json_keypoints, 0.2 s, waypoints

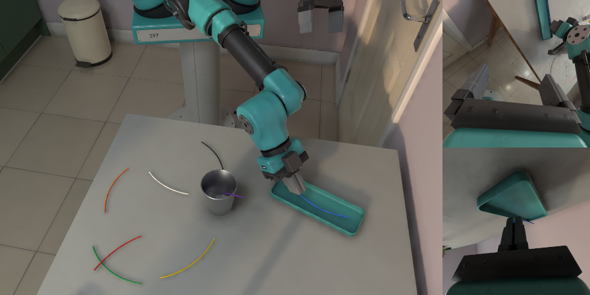R 883 198 50, 48 43 -77, -55 83 12, 2. L 538 305 234, 62 2 -79, 42 -86 31, 94. Camera 1354 -2 768, -64 4 -77, 7 100 -1
{"right": {"points": [824.5, 146.8, 142.2, 888.5, 188.8, 49.1, 876.5, 207.0, 51.6]}, "left": {"points": [463.8, 303.1, 328.8, 561.4, 256.3, 251.7, 513.9, 353.8, 216.6]}}

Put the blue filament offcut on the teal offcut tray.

{"right": {"points": [825.4, 146.1, 126.8, 889.2, 189.3, 34.2, 877.9, 206.0, 36.5]}, "left": {"points": [464.0, 303.1, 328.7, 561.6, 256.3, 251.6, 514.1, 353.8, 216.5]}}
